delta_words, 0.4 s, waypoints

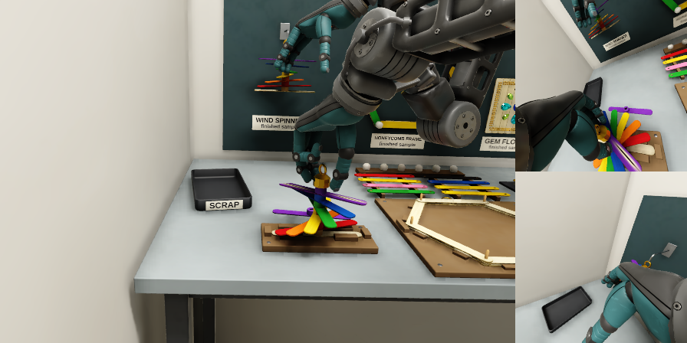R 88 32 799, -28 92 -27, -69 0 73, 96, tips 15 -12 123, 21 106 124, 4 106 125, -13 107 122. L 108 189 566, 0 100 -1, 58 -1 -82, 35, tips 15 -22 124, 24 -72 125, 6 -72 125, -10 -40 66. Camera 300, 1 31 95, 100 -3 0

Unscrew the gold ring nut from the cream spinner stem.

R right 0 L left 2 near 1 cw 31 close 1t500500500i500500500m500501500r500500499
